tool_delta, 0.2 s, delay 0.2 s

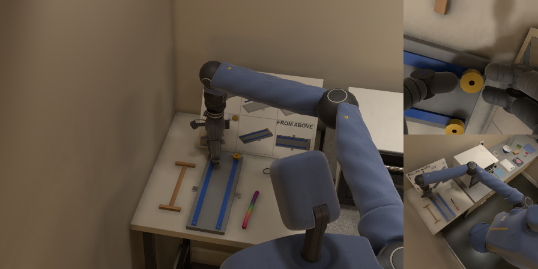R 47 1502 1729, 1 100 1, -2 -1 100, 29, tips 0 -26 158, 15 25 160, -15 25 160. Base. Camera 1527, 0 63 78, 100 0 0

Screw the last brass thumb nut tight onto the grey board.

R500500499500501416501t500500500i500500500m500500500 B500500500
